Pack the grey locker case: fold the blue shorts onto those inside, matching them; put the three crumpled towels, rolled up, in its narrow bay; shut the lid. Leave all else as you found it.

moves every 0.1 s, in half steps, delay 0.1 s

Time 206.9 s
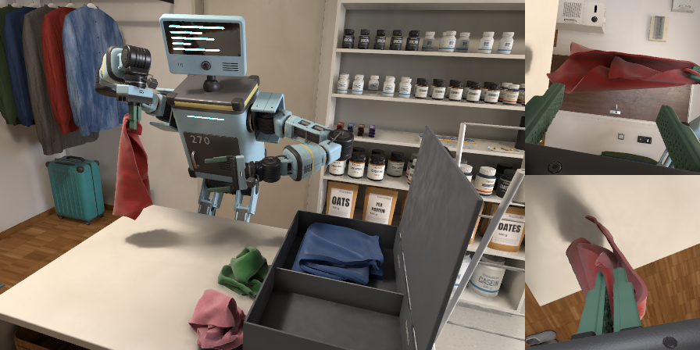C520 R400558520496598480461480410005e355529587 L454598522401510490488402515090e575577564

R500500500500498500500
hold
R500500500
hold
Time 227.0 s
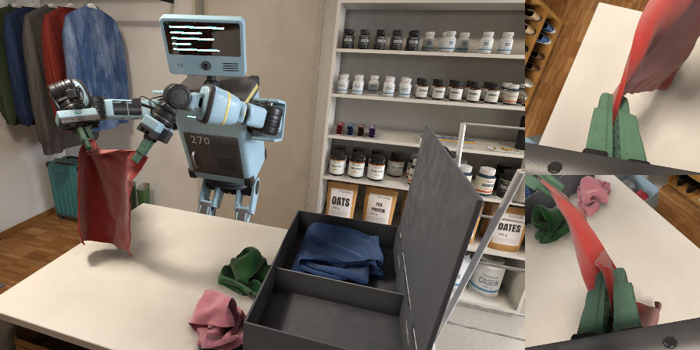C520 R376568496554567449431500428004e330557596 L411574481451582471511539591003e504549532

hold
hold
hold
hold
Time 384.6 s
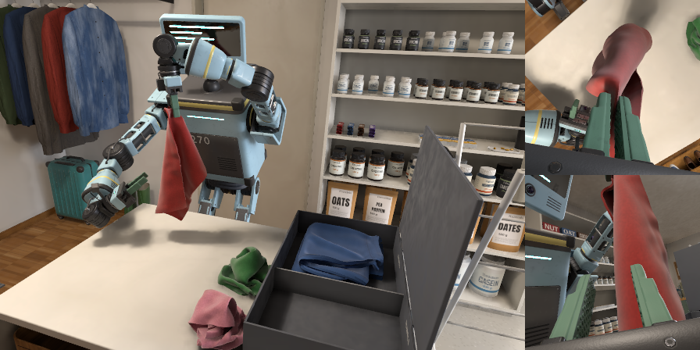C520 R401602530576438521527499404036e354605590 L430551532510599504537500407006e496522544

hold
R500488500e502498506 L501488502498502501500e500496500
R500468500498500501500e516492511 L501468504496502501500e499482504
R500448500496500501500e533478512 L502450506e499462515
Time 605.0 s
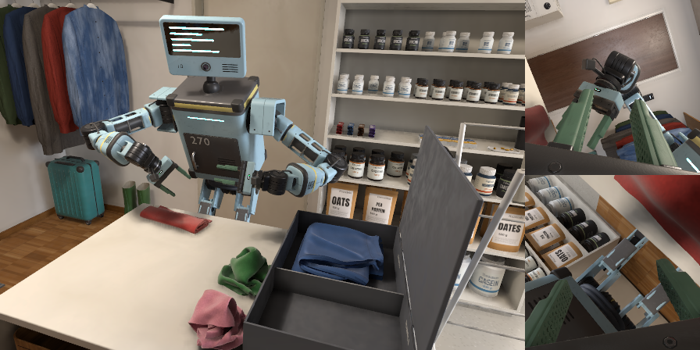C520 R423627568561572534435569469088e329585600 L461599535401488507513418556037e575607581

R490518482464464525505 L508490512448508509503
R487516481466464526500 L506492513449508511500
R487512479467464528504e525462468 L506492513451508510500e484520495
R488510477471468526500e527462472 L508492510455508511500e485516492
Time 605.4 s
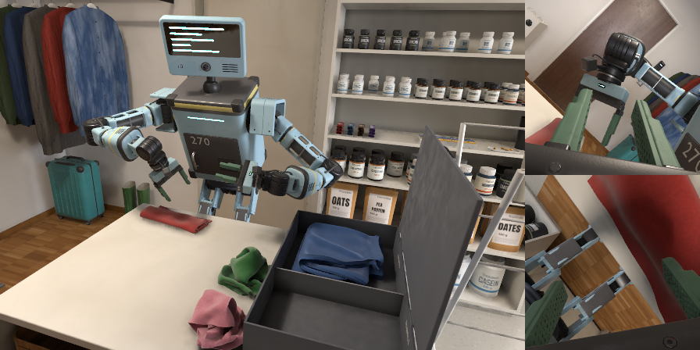C520 R421631564536590525438544435097e334579592 L463598538403486518523448582040e571613582

R488508477472470524504e525466475 L508492510457508510500
R488506477474470523500 L508494510458508512500
R488504477475472525504 L508494510459508511500
R489500474476474525500 L508494510461508511500
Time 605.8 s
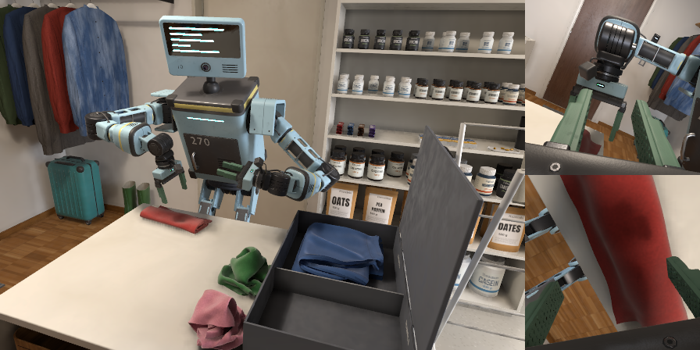C520 R418633559514598511450517415105e340572587 L465596540405486529531480593040e568617581

R491498478480478521500 L507496508468506511500
R494498487488486514500 L504498505481504506500
R499500496
L500500500
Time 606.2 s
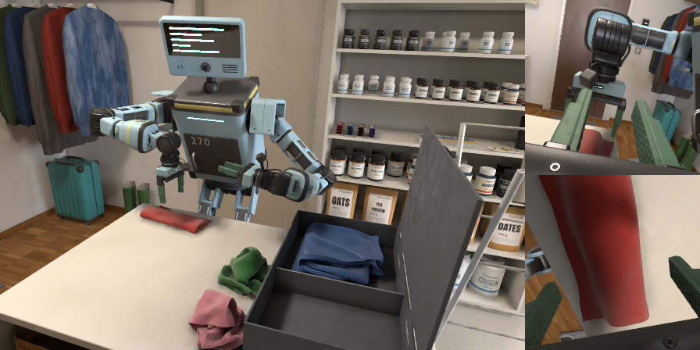C520 R416633555499600500462500408105e344567583 L466595541407487535535500594040e564620580

hold
R500502500
R500514500
R500526500500502500500
R503534501
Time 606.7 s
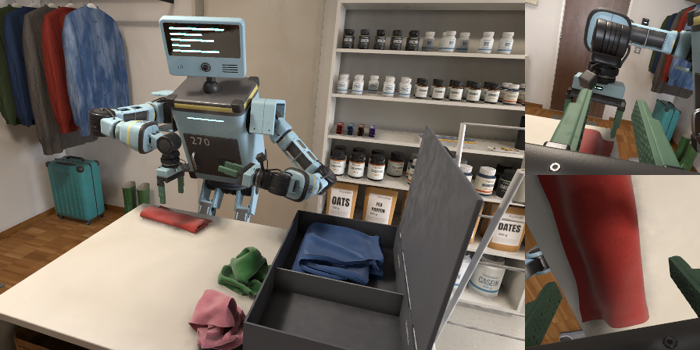C520 R417634555499600500461500408105e345568583 L466595541407487535535500594040e564619580

R502538499499502498497
R502542499499502498497
R500544500
R500544500500502500500
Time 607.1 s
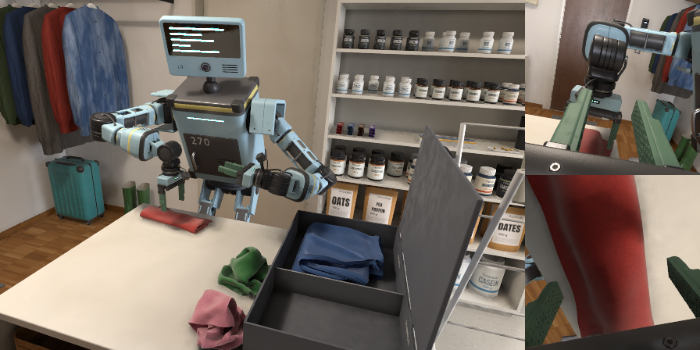C520 R417643555500600500460500408102e345573583 L466596541407487535535500594040e564619580

R500542500
R501540502500502500500
R500538500500502500497
R502536499
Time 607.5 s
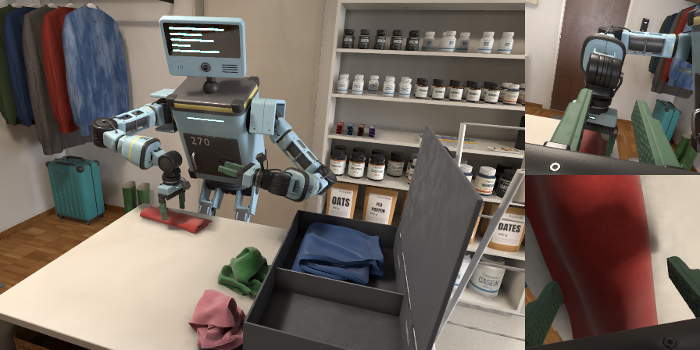C520 R417652555500600500459500409102e346578583 L466596541407487535535500594040e564619580

R502532499
R500520500
hold
hold
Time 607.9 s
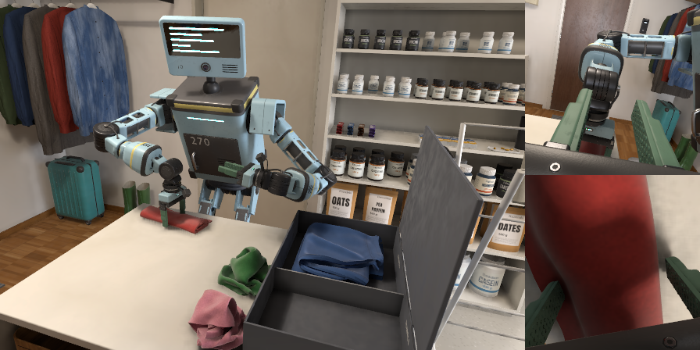C520 R417659555500600500458500409099e347582583 L466596541407487535535500594040e564619580

R499500503500498500496
hold
R500498500498500501496
hold
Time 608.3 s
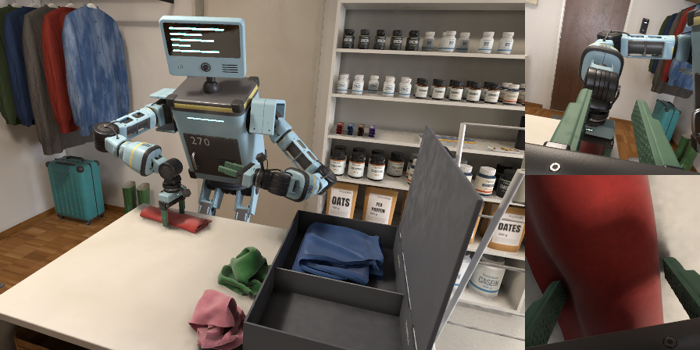C520 R417659555500600500459500409091e347582583 L466596541407487535535500594040e564619580

R500500500500500500496
hold
R500500500500500500496
hold
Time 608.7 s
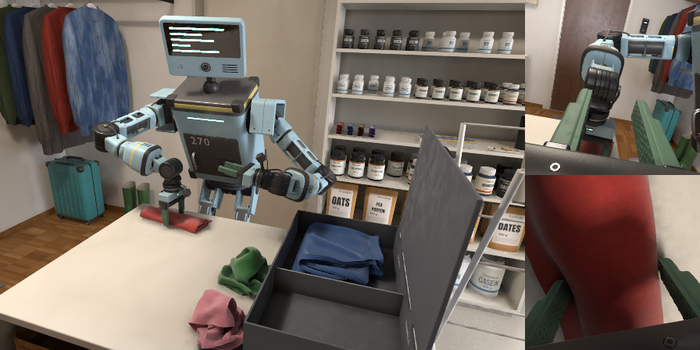C520 R417658555500600500459500409083e347582583 L466596541407487535535500594040e564619580

R500500500500500500497
hold
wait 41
R500500500500500500496
hold
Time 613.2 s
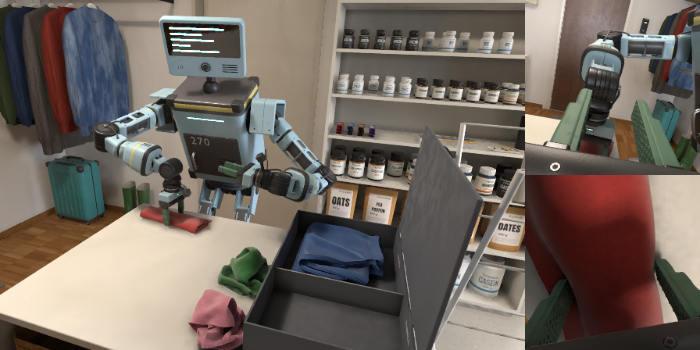C520 R417658555500600500459500409080e347582583 L466596541407487535535500594040e564619580

R500500500500500500496
hold
R500500500500500500497
hold
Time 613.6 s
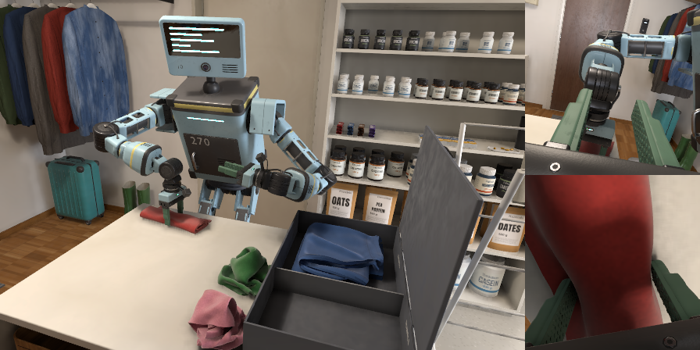C520 R417658555500600500459500409072e347582583 L466596541407487535535500594040e564619580

R500500500500500500496
hold
R499500498500500500496
hold
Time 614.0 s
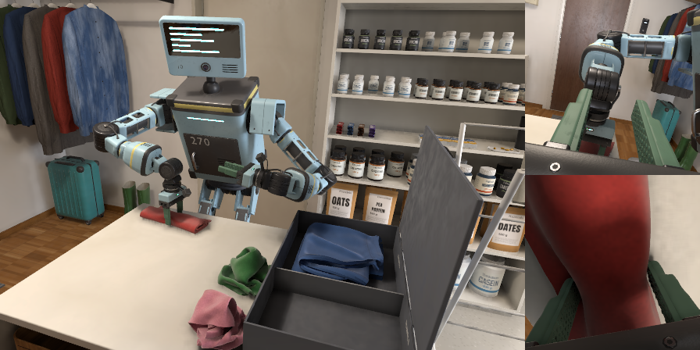C520 R417658555500600500459500409065e347582583 L466596541407487535535500594040e564619580

R500500500500500500497
hold
R500500500500500500496
Re500492500
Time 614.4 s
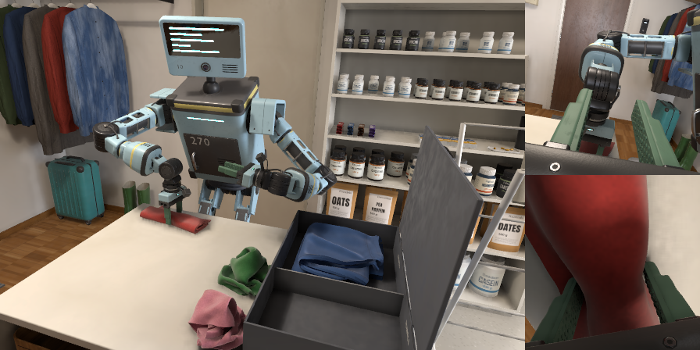C520 R417658555500600500459500409058e347582583 L466596541407487535535500594040e564619580

R500500500500500500496
hold
hold
R500500500500500500496
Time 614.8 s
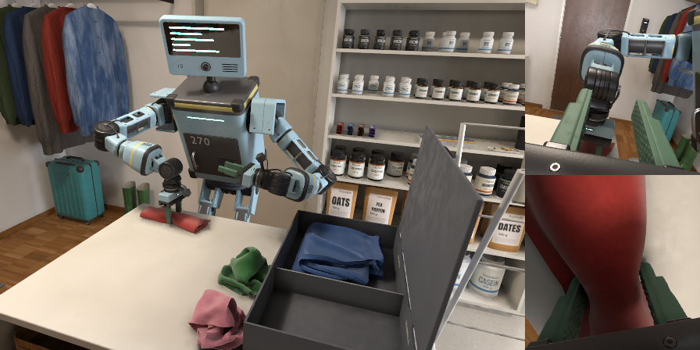C520 R417658555500600500459500409050e347581583 L466596541407487535535500594040e564619580

hold
R500500500500500500496
hold
R500500500500500500497
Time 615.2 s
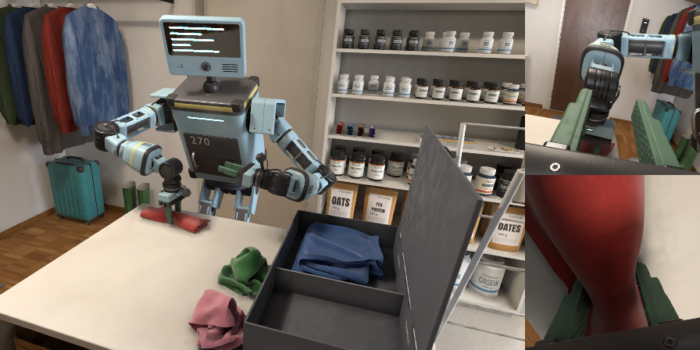C520 R417658555500600500459500409043e347581583 L466596541407487535535500594040e564619580

hold
R500500500500500500496
hold
R501500502500500500496
